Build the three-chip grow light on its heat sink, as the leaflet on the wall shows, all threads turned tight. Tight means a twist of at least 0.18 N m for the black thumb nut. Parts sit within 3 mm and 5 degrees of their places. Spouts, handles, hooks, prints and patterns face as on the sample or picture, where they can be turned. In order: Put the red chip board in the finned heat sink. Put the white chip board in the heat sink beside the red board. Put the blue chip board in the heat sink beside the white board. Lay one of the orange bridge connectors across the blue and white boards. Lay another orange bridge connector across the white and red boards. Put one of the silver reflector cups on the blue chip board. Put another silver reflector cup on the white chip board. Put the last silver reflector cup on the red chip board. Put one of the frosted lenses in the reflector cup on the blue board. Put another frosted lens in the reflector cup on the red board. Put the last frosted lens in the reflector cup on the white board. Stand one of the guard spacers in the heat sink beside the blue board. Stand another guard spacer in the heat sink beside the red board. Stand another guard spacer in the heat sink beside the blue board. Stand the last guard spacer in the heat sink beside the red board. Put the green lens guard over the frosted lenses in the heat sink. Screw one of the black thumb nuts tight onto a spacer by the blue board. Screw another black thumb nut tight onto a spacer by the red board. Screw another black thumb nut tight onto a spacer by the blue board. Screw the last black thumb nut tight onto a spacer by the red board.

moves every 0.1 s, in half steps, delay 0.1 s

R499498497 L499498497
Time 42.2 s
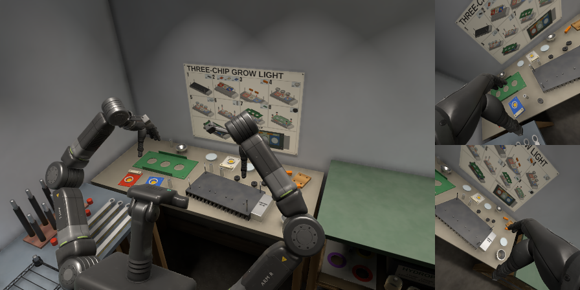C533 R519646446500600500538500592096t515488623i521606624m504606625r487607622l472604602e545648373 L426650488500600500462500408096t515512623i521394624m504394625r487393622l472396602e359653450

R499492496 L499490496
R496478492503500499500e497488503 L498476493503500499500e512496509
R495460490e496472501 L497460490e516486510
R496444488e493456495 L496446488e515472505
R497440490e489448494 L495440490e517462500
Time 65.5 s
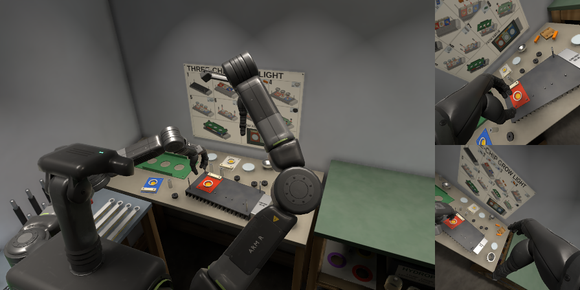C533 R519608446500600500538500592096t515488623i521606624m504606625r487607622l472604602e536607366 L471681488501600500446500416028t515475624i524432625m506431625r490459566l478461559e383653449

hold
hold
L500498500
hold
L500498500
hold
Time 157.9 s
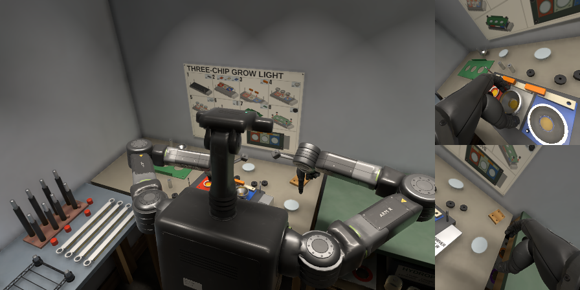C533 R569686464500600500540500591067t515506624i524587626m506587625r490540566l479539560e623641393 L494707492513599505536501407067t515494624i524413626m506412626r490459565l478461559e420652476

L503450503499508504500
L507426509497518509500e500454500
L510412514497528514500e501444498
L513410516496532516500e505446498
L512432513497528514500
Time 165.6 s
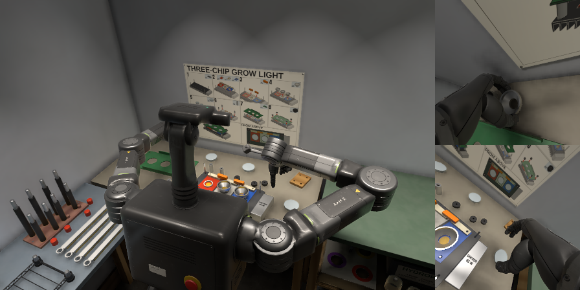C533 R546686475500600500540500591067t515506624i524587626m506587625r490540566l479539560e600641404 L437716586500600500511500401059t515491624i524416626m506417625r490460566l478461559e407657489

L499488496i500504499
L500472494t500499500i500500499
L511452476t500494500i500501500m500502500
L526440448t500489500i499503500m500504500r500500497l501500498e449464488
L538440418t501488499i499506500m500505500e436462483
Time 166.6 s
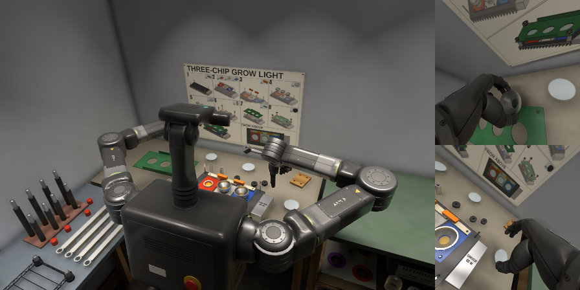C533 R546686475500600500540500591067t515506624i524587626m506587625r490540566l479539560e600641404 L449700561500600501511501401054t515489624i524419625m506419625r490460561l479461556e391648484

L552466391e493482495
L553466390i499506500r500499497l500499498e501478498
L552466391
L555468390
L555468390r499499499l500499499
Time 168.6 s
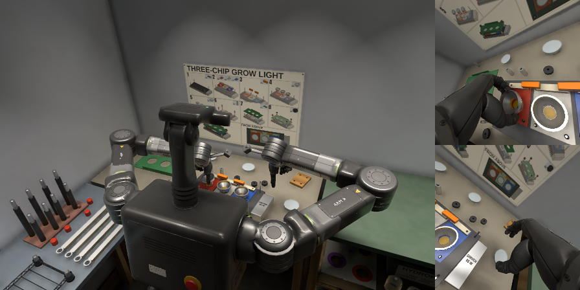C533 R546686475500600500540500591067t515506624i524587626m506587625r490540566l479539560e600641404 L477704503500600500511500401054t515489624i524420625m506419625r490457556l478458551e402648488

hold
hold
L500498500
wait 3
L498502499499500508500
L500506500496500516500
L502512501
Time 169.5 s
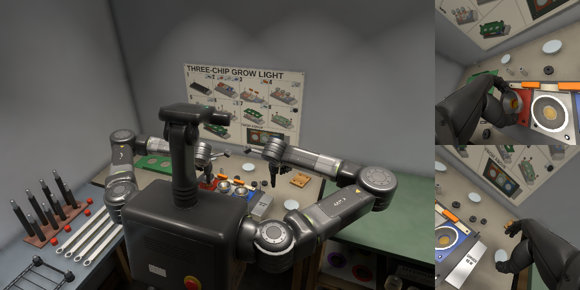C533 R546686475500600500540500591067t515506624i524587626m506587625r490540566l479539560e600641404 L477704504498600500511500401054t515489624i524420625m506419625r490457556l478458551e402648488

L500514500500500506500
L499512497
L499506497
hold
hold
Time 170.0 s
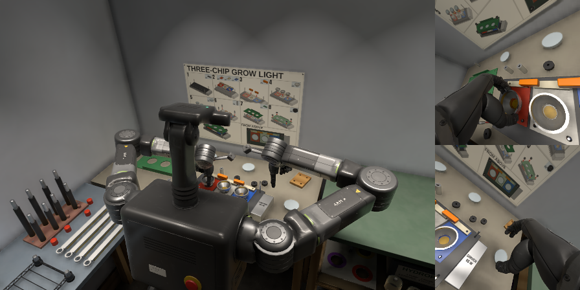C533 R546686475500600500540500591067t515506624i524587626m506587625r490540566l479539560e600641404 L477707504492600499511500401054t515489624i524420625m506419625r490457556l478458551e406648489

R507510498t500498500i500503500m500503500 Lt501491500i499505500m500504499
R517524495 Lt500497500i500502500m500502500
R532546493 L498498499t500501500i500499500m500499500
R546562491i500501499 Lt500501500m500498500
R557578489 Lt500501500i500498500m500498500
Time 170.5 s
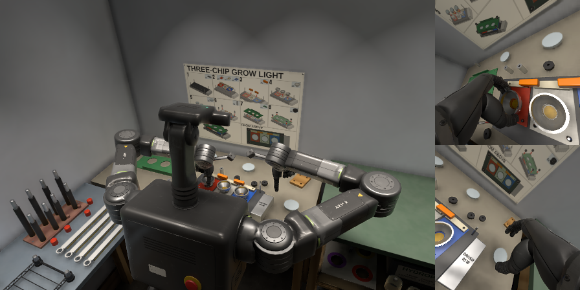C533 R551692474500600500540500591071t514504624i524590626m506590625r490540566l479539560e601644401 L477707504492600499511500401057t515490624i524419626m506418625r490457556l478458551e406648489

R559582490 L501494498t500502500i500497500m500497500
R548572490 L498480499t500505500i500494500m500495500r500501501l500501501
R532558493 L497460503t500504500r500501502l501502504
R515536495 L484436520501500498500t500502500r500502506l500501503
R505518498 L471420538499500496500r500501504l501502505e458462487
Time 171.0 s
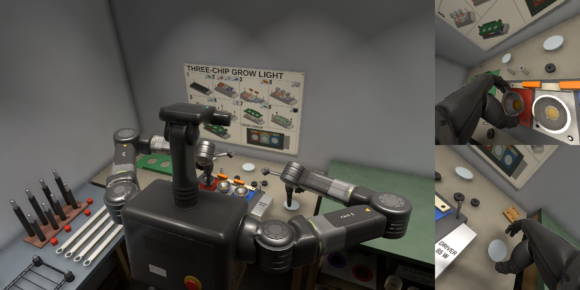C533 R562710472500600500540500592072t514504624i524590625m506590625r490540566l479539560e605653391 L477702505492600499511500401067t515495624i524413626m506413625r490458558l478459553e405647489

R500506500 L456422563500500494500l500500503e439464480
R498504499 L446436578501500492500r500502503l500500503e434478476
R496502499 L442446588501500492500r500502503l500500502e439488475
R498500499 L445454582503500492500r500501503e449492477
R498500499 L461476560502500494500
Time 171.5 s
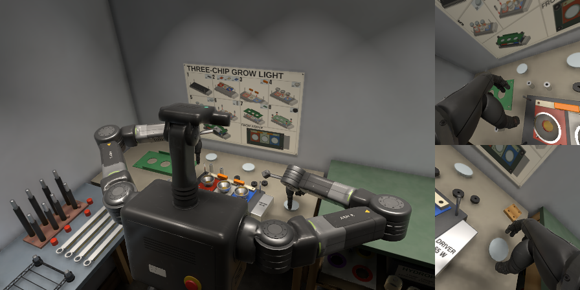C533 R563712472500600500540500591072t514504624i524590625m506590625r490540566l479539560e605654390 L465686522498600499511499401067t515495624i524412626m506412625r490461564l478460558e392640484

L476504532501500496500r500499501l501500501
L491514512r500499501
Lr500499501
Lr500500501l500501501
Lr500500501
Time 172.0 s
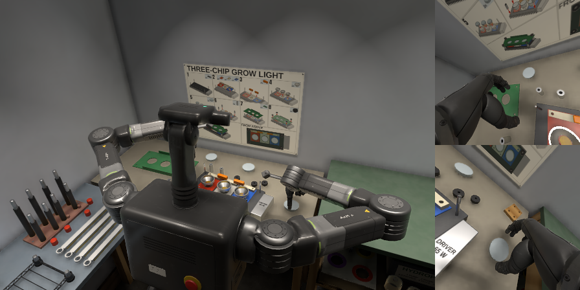C533 R562713472500600500540500591072t514504624i524590625m506590625r490540566l479539560e605654390 L461686529500600499510499401067t515495624i524412626m506412625r490460565l479460559e387641482

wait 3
R501498498
hold
hold
R501498498
hold
hold
R499510497
R499524497t501503500i500496500m500497500
R499532497t501505500i500493500m500495500
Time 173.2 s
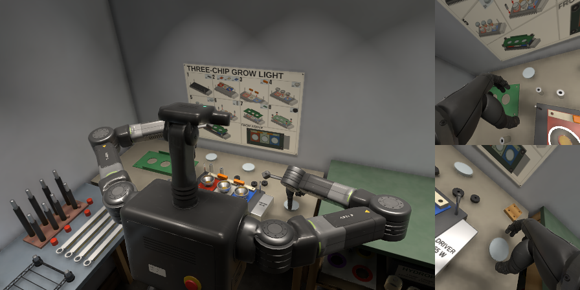C533 R563714472500600500540500591072t514504624i524590625m506590625r490540566l479539560e605655390 L461686529500600500510500401067t515495624i524412626m506412625r490460566l478461560e387641482

R498530499m500495500
R498520499t500505500i500494500m500495500
Rt500504500i500494500m500495500
Rt500504500i500494500m500495500
Rt500499500i499500500m500495500
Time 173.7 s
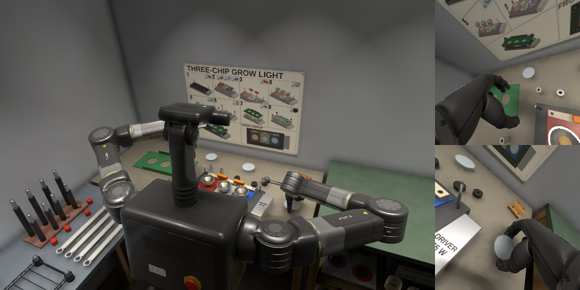C533 R562719472500600500540500591057t515510624i524581625m506582626r490540566l479539560e605657390 L461686529500600500510500401067t515495624i524412626m506412625r490460566l478461560e387641482

Rm500495500
Rt500502500i500499500m500499500
Rt500508500i500496500m500499499r500500499l500500499
R499490497t500513499i500494500m500497499r500500497l500500497
R499476497t500513499i499494500m500495499l501500497
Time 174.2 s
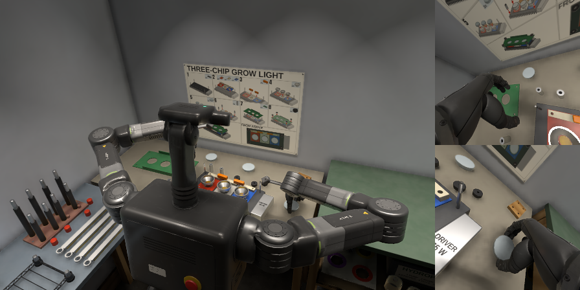C533 R563719472500600500540500591056t515510624i524580625m506580625r491540566l479539559e605657390 L461686529500600500511500401067t515495624i524412626m506412625r490460566l478461560e387641482

R489452502i499493500m500494499r500500497
R470430506t501512499i499492499m500493499r500500497l501501497
R445422510e487464546
R423428512r500500497l500500498
R407438515r499500497l500500498
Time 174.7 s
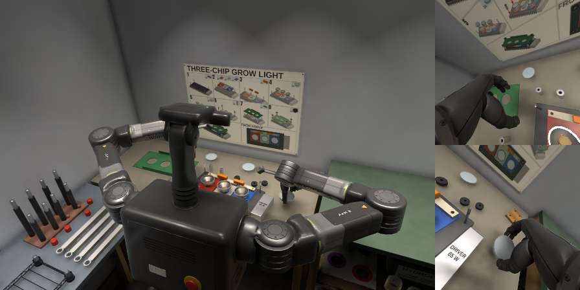C533 R555706474500600500541500591054t515511624i524580625m506579625r491540561l480540555e604653394 L461686529500600500511500401067t515495624i524412626m506412625r490460566l478461560e387641482

R404442518
R401444519
R402444517i500494500m500495499r500501498l500501498
R402444517
R402444517
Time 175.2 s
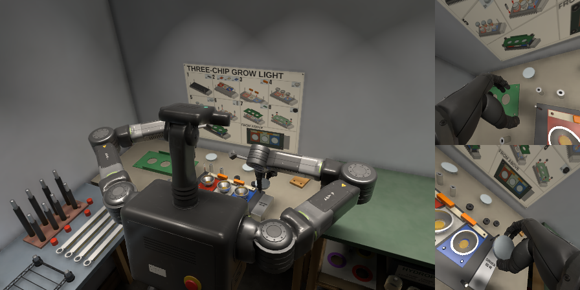C533 R531692478500600500540500591054t515511624i524580625m506579625r490540558l479540552e593645415 L461686529500600500511500401067t515495624i524412626m506412625r490460566l478461560e387641482

R410468514
R423508512i499493499r500502499l500501499
R448548509
R475570504
R496562499
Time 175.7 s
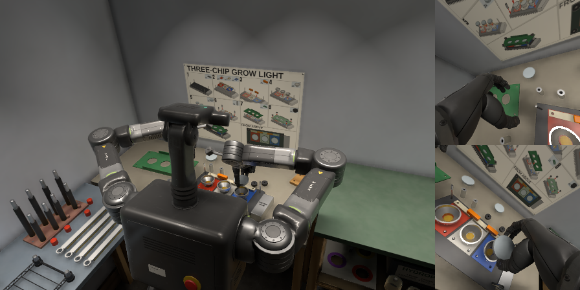C533 R512693482500600500540500591054t515511624i524580625m506579625r490542556l478541551e578643431 L461686529500600500511500401067t515495624i524412626m506412625r490460566l478461560e387641482

R503540497 L501496496
R501516496
R501508498
R501504498
R501502498
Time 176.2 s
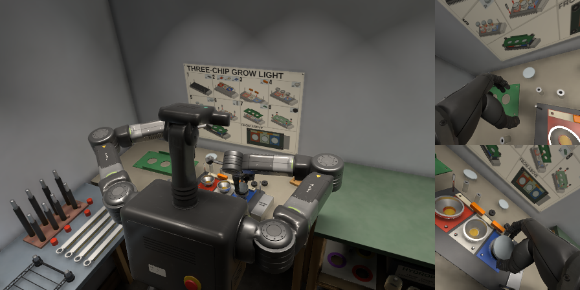C533 R512701482500600500540500591054t515511624i524580625m506579625r490542556l478542551e577648432 L461686529500600500510500401067t515495624i524412626m506412625r490460566l478461560e387641482

hold
hold
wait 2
R503502499501500503500
R505508498502500505500
R505512498
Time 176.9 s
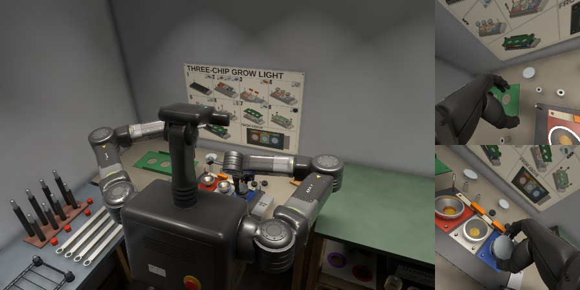C533 R512702482499600500540500591054t515511624i524580625m506579625r490542556l478542551e577649431 L461686529500600500511500401067t515495624i524412626m506412625r490460566l478461560e387641482

R503512497
R501508498
R501504498
hold
Rt502513499r499501500
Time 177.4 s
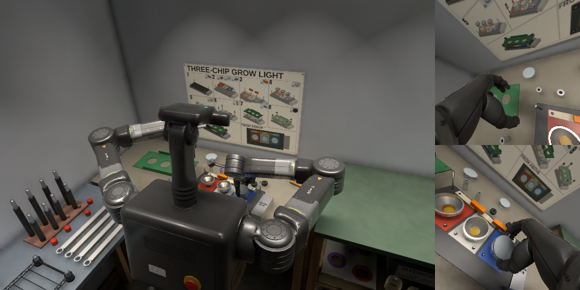C533 R513704482498600501540500591054t515511624i524580625m506579625r490542556l478542551e578651431 L461686529500600500510500401067t515495624i524412626m506412625r490460566l478461560e387641482

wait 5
R501498496
hold
hold
hold
Rt500506500i499497500m500497500 L507506511t500502500i500497500m500497500
Rt500499500i500499500m500499500 L514516526
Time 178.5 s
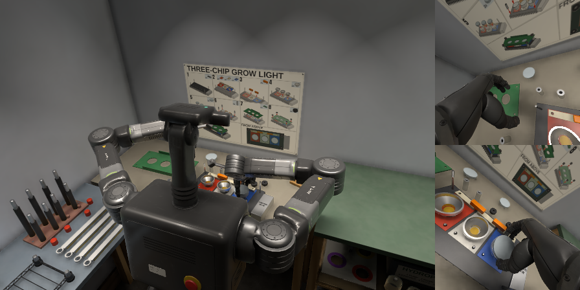C533 R513704482498600501540500591054t516511624i524580625m506579625r490543556l478542551e578651430 L461686529500600500511500401067t515495624i524412626m506412625r490460566l478461560e387641482

R501496498i500501500m500501500 L525532549
Rt500499500i500502500m500502500 L533542567e547516522
Rt500499500i500503500m500503500 L540552583e561518525
R503492499t500498500i500503500m500503500 L542554588e568522523
R505478498t500496500i500505500m500506500r500499502l500499503 L542556588e573528520
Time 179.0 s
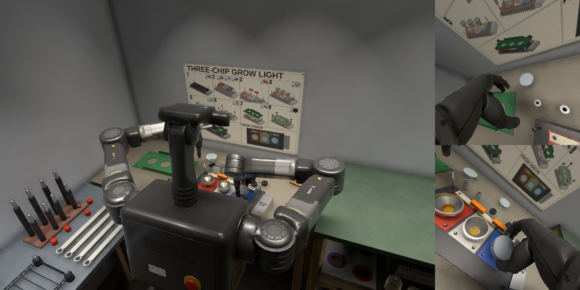C533 R513704482498600501540500591059t516508624i524582626m506581626r490543556l478542551e578651430 L467695542500600499510499401072t515496624i524409626m506410625r490460566l478461560e396644486

R513462494t500498500r500498506 L541554587e580530519
R541450487r500499505l501498506 L537552580e578530514
R575442481t499501500l500499504 L531546567
R600442477499500497500r500500502l500500502 L520534537
R605444475r500500502l500500502 L509520512
